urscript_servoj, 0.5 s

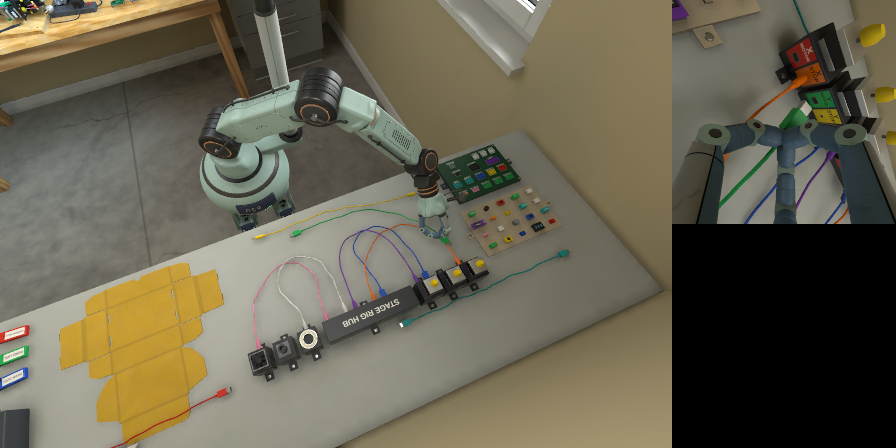R joints -57 48 83 106 -39 -10, 469 512 76, 68 7 -73, 43 -84 33, 0, tips 0 -9 133, 6 2 131, -6 6 135. Torso joints 282. Base. Camera 742 89 1019, -42 13 -90, 38 92 -4
servoj([-0.9945, 0.8424, 1.4421, 1.8434, -0.6849, -0.1773])
rq_move(255)
set_thumb([0.000, -0.009, 0.133])
set_index([0.006, 0.002, 0.131])
set_middle([-0.006, 0.006, 0.135])
set_torso([0.282])
set_base([0.000, 0.000, 0.0000])

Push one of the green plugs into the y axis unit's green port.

servoj([-0.9081, 0.9760, 1.1774, 2.2001, -0.7681, -0.3848])
rq_move(251)
set_thumb([0.000, 0.004, 0.123])
set_index([-0.008, -0.004, 0.120])
set_middle([0.012, -0.007, 0.117])
set_base([0.000, 0.000, -0.0002])
